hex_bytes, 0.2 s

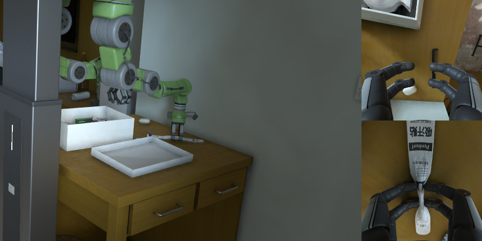R 43 606 1980, 0 100 0, 4 0 -100, 11, tips 18 -15 131, 18 11 130, -18 11 130, -18 -11 130. L -260 496 2132, -1 100 -1, -76 0 65, 26, tips 18 21 130, 18 -21 131, -18 -21 131, -18 21 131. Base. Camera 603, 3 25 97, 99 -11 0

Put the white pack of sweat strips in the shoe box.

800800800800800800FA780081F8008007DD8018007DD80080082380161C8FF8E47F680578CCB0800800800800800800800800800800800800800800800
